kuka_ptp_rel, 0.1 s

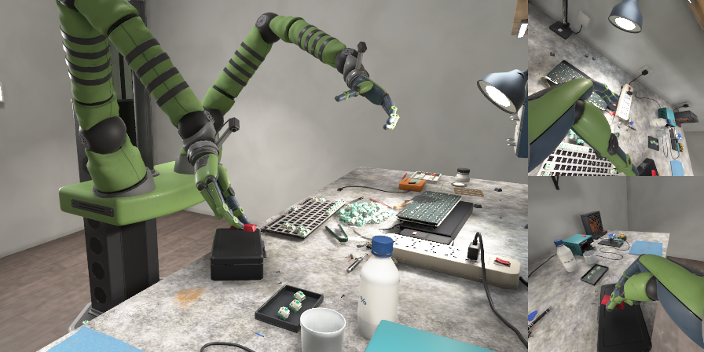R joints 14 18 11 134 58 -51 5, 599 -361 85, 59 11 -80, 22 -97 3, 0, tips 17 34 146, 15 60 143, 6 34 76. L joints -4 26 6 95 32 24 27, 709 33 280, 3 -91 -42, -87 -23 43, 118, tips 15 27 141, 23 -110 144, 6 -110 144. Torso joints 336. Camera 1005 -985 345, -48 85 -22, 87 50 1

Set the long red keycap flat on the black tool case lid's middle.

R: PTP_REL {A1 0.29, A2 -0.05, A3 -0.19, A4 0.55, A5 -0.85, A6 -0.05, A7 0.71}
